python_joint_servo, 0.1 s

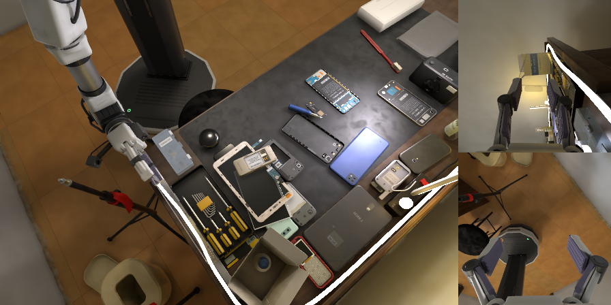R joints 122 0 68 0 -54 0, 680 -249 249, 0 0 -100, 0 -100 0, 96. L joints 86 -13 76 -122 -86 -107, 669 299 87, 70 71 0, -10 10 -99, 41. Torso joints 691. Camera 814 520 618, -38 -10 -92, -13 99 -5
right.servo_j([2.138, 0.000, 1.192, -0.001, -0.943, 0.001])
right.gripper.move(0.096)
left.servo_j([1.494, -0.219, 1.331, -2.125, -1.498, -1.861])
left.gripper.move(0.041)
torso.move(0.691)

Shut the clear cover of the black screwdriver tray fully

left.servo_j([1.492, -0.217, 1.321, -2.133, -1.493, -1.868])
left.gripper.move(0.027)
